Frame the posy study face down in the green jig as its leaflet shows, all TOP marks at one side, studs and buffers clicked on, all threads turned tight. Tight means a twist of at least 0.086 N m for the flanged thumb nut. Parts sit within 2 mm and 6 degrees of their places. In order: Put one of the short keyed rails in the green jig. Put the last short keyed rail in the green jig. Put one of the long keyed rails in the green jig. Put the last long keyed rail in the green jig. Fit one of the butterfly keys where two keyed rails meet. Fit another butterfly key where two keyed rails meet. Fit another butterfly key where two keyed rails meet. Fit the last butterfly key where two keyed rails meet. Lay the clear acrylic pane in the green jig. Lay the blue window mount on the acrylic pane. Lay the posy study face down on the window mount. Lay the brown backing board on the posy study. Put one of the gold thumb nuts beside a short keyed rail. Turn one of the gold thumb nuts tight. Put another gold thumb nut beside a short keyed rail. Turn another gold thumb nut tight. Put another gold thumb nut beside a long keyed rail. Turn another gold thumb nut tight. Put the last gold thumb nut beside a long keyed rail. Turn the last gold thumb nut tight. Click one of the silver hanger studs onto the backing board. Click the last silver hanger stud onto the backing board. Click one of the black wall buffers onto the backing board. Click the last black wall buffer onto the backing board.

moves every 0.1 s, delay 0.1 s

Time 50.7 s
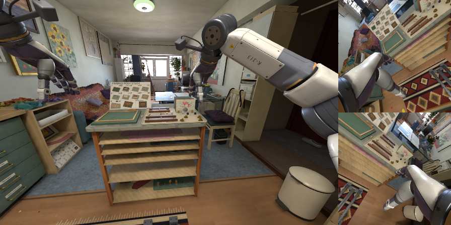C519 R530523365500600500491500600096t515488623i521606624m504606625r487607622l472604602e591519302 L423515334500600500509500400096t515512623i521394624m504394625r487393622l472396602e384516258 E495519

hold
R500499500 L500499500
R500496500e500496500 L500496500e500496500
R500491500e500491500 L500491500e500491500
R500486500e500485500 L500486500e500485500
R500482499e500482500 L500482500e500482500
R500478500e499479500 L500478500e501479500
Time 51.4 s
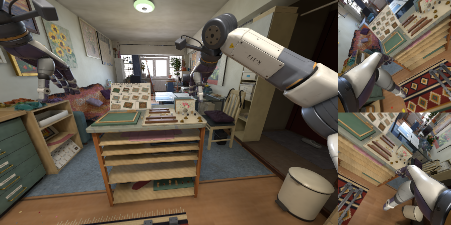C519 R531523365500600500491500600096t515488623i521606624m504606625r487607622l472604602e591519302 L423515334500600500509500400096t515512623i521394624m504394625r487393622l472396602e384516258 E495519

R500474500e498477500 L500474500e502477501
R500473500e498476500 L500473500e502476501
R500476500e500477500 L500476500e500477500
R500478500e500477500 L500478500e500477500
R500479500e500478500 L500478500e500478500
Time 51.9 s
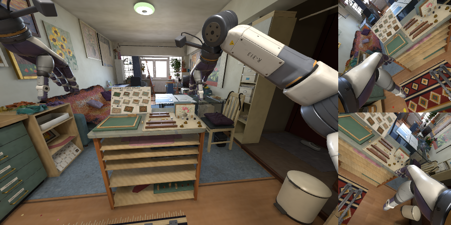C519 R530521365500600500491500600096t515488623i521606624m504606625r487607622l472604602e591518302 L423514335500600500509500400096t515512623i521394624m504394625r487393622l472396602e384515258 E495519

R500478500e500478500 L500477500e500478500
R500479500e501478500 L500479500e499479500
R500478500e500478500 L500479500e499478500
R500477500e500477500 L500478500e500478500
R500478500e500478500 L500478500e500478499
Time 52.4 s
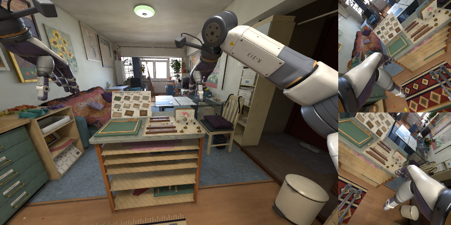C519 R530522365500600500491500600096t515488623i521606624m504606625r487607622l472604602e591517302 L423514335500600500509500400096t515512623i521394624m504394625r487393622l472396602e384514258 E495519

R500478500e500478500 L500477500e500478500
R500479500e500478500 L500478500e500478500
R500478500e500478500 L500478500e500478500
R500478500e500478500 L500479500e500478499
R500478500e500478500 L500478500e500478500
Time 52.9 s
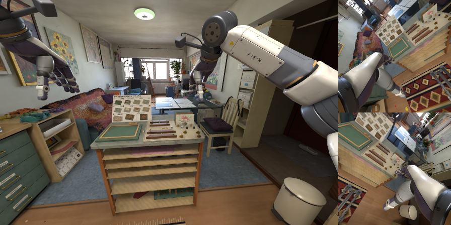C519 R530521365500600500491500600096t515488623i521606624m504606625r487607622l472604602e591518302 L423514335500600500509500400096t515512623i521394624m504394625r487393622l472396602e384515258 E495519

R500479500e501479500 L500479500e499479500
R500477500e500477500 L500477500e500478500
R500477500e500478500 L500478500e500478500
R500478500e500478500 L500478500e500478500
R500479500e500478500 L500478500e500478500
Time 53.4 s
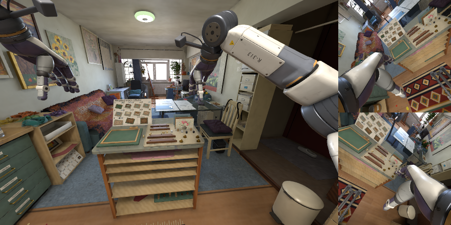C519 R530521365500600500491500600096t515488623i521606624m504606625r487607622l472604602e591518301 L423514335500600500509500400096t515512623i521394624m504394625r487393622l472396602e384515258 E495519

R500479500e500478500 L500478500e500478500
R500479500e500479500 L500479500e500479500
R500479500e500479500 L500480500e499479500
R500479500e500479500 L500479500e499479499
R500480500e501479500 L500480500e499479499
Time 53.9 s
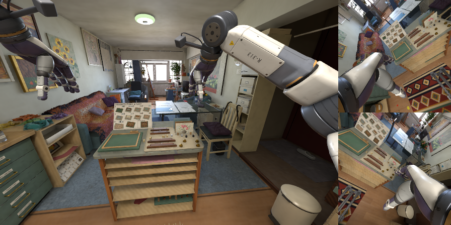C519 R530521365500600500491500600096t515488623i521606624m504606625r487607622l472604602e591518302 L423514335500600500509500400096t515512623i521394624m504394625r487393622l472396602e384515258 E495519

R500484500e503481501 L500484500e498481499
R500488501e503485501 L500488500e497485499
R500493501e501491500 L500493500e498491499
R500497500
hold
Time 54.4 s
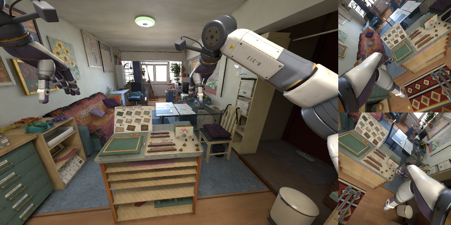C519 R530523365500600500491500600096t515488623i521606624m504606625r487607622l472604602e592519302 L423516334500600500509500400096t515512623i521394624m504394625r487393622l472396602e383516258 E495519

hold
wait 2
L500499500 B503500500
B509500500
B518500500
B527500500
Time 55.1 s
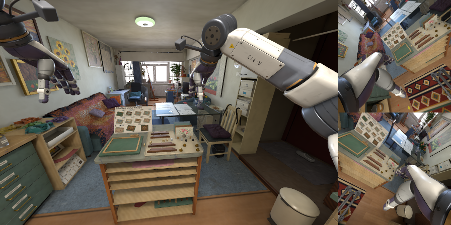C519 R530523365500600500491500600096t515488623i521606624m504606625r487607622l472604602e591519303 L423515335500600500509500400096t515512623i521394624m504394625r487393622l472396602e383516258 E495519

B535500500
B542500500
B548501500
B555501500
B559500500
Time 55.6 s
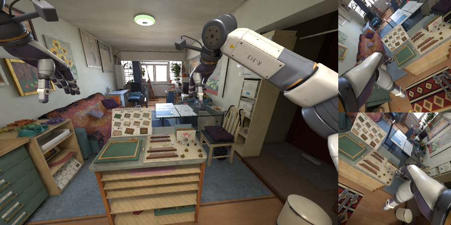C519 R530523365500600500491500600096t515488623i521606624m504606625r487607622l472604602e591519302 L423515335500600500509500400096t515512623i521394624m504394625r487393622l472396602e383516258 E495519

B563500500
B566500499
B568500499
B570501500
B570501500
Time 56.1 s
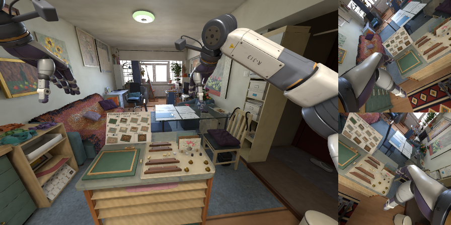C519 R530523365500600500491500600096t515488623i521606624m504606625r487607622l472604602e591519305 L423515334500600500509500400096t515512623i521394624m504394625r487393622l472396602e383516261 E495519

B568500500
B565500500
B562501500
B558501500
B552500500
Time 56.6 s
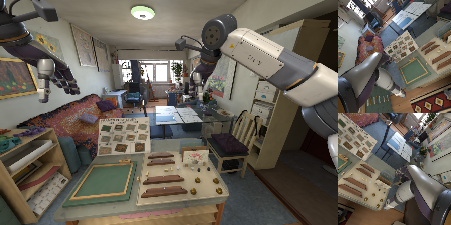C519 R530523365500600500491500600096t515488623i521606624m504606625r487607622l472604602e591519301 L423515334500600500509500400096t515512623i521394624m504394625r487393622l472396602e383516257 E495519

B547500500
B540500499
B533500499
B524501500
B516501501
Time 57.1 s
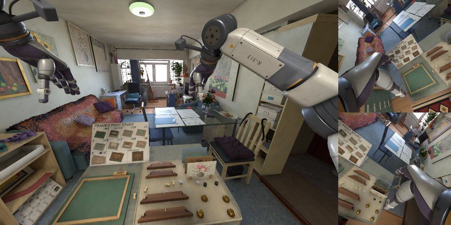C519 R530523365500600500491500600096t515488623i521606624m504606625r487607622l472604602e591519301 L423516334500600500509500400096t515512623i521394624m504394625r487393622l472396602e384516257 E495519

B508499500
hold
hold
hold
hold
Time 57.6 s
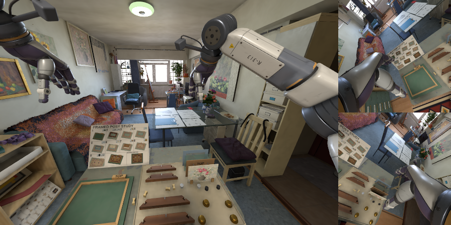C519 R530523365500600500491500600096t515488623i521606624m504606625r487607622l472604602e591519301 L423515334500600500509500400096t515512623i521394624m504394625r487393622l472396602e384516257 E495519

hold
hold
hold
hold
hold
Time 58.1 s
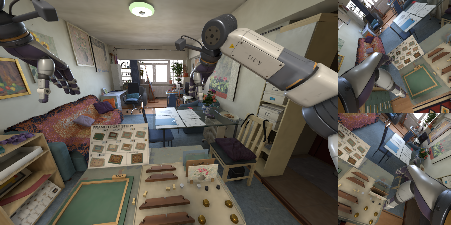C519 R530523365500600500491500600096t515488623i521606624m504606625r487607622l472604602e592519301 L423515334500600500509500400096t515512623i521394624m504394625r487393622l472396602e384516257 E495519

hold
hold
E512509
E539528
E571551
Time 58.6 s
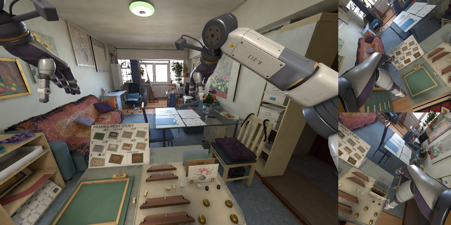C520 R532523365500600500492500600096t515488623i521606624m504606625r487607622l472604602e592519301 L424515335500600500508500400096t515512623i521394624m504394625r487393622l472396602e384515259 E495520

E594568
E598571
E581559
hold
hold
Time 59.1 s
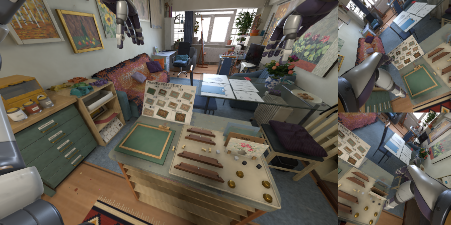C538 R588516341500600500535500594096t515488623i521606624m504606625r487607622l472604602e615512257 L478508360500600500465500406096t515512623i521394624m504394625r487393622l472396602e409508308 E520538

hold
hold
hold
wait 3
Lr500504501
Li501500500m501500500r500524499l501512505
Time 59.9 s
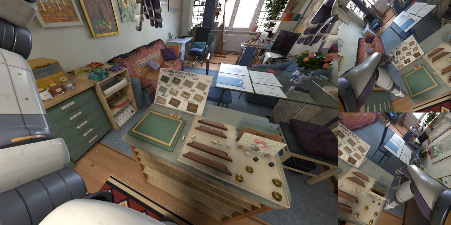C541 R596514335500600500542500591096t515488623i521606624m504606625r487607622l472604602e617510249 L488507362500600500458500409096t515512623i521394624m504394625r487393622l472396602e415507316 E525541

Li502500500m502500500r501557481l504543504
Li502500500r502559455l507562480
Lr503537450l505549456
Lr501511468l503521457
Lr501501490l500501476
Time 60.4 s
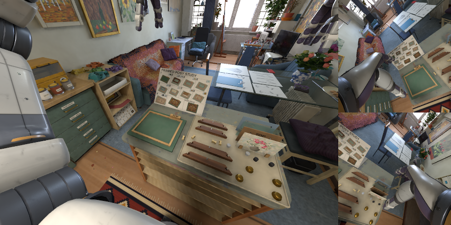C541 R596514335500600500542500591096t515488623i521606624m504606625r487607622l472604602e617510249 L488507362500600500458500409096t515512623i523394624m506394625r490460575l478462574e415507315 E525541

Lr500500498l501500495
L501502500t500492501i501511501m500508500r500499496l500499497
L506509501t500488501i501515501m500512500
L513519501t500487501i500513500m500512500
L523533502t500488500i500511500m500512500
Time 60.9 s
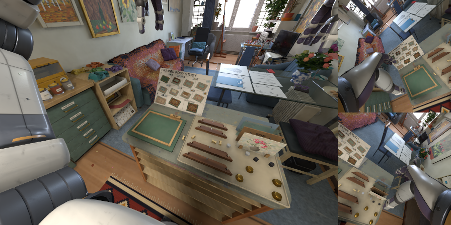C541 R596514335500600500542500591096t515488623i521606624m504606625r487607622l472604602e617510249 L490509362500600500458500409082t515503624i524407625m506403625r490460567l478461560e415508316 E525541

L532545504t500487500i500512500m500512500
L538554504t500488500i500511500m500512500e510510513
L541558504t500495500i500505500m500506500e513509514
L541558504t500496500i500502500m500505500e517509515
L541558503t500497500i500501500m500504500e521510517
